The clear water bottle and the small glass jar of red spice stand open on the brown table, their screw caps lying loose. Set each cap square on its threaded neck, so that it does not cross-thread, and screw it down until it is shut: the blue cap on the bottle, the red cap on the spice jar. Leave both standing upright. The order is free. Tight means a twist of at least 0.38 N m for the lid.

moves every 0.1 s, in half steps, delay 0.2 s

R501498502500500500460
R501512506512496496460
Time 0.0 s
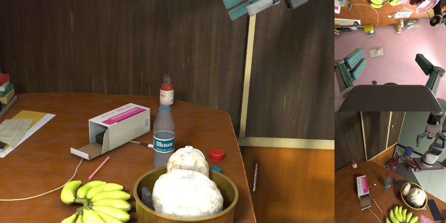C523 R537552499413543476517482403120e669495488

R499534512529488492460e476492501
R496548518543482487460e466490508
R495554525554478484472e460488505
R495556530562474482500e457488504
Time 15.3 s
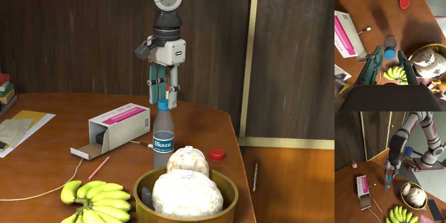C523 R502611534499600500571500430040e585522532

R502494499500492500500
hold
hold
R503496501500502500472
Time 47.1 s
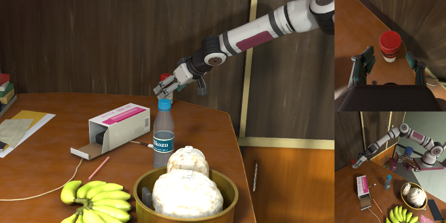C523 R507644633450570551571500570081e608561567

R547434451e546426476
R537446463e536444477
R526464476e525464483
R512484487e510484493
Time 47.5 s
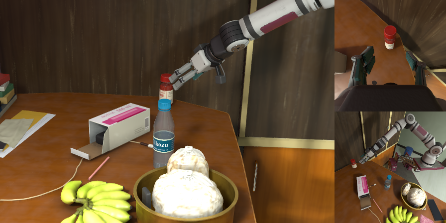C523 R518630621450570551571500570081e621544563

Re501496497
R502496499
hold
hold
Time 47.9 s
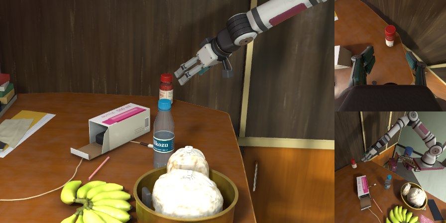C523 R521625618450570551571500570081e624539561

hold
hold
hold
hold
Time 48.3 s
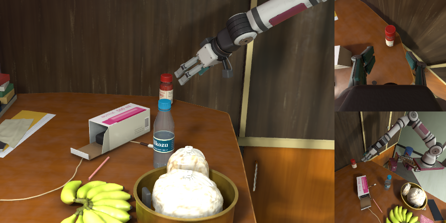C523 R522625618450570551571500570081e624539561

hold
hold
hold
hold
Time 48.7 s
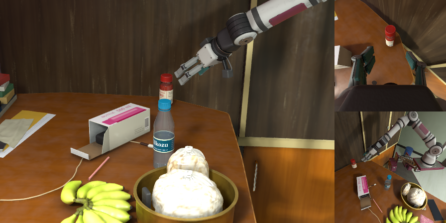C523 R522625618450570551571500570081e624539561

done
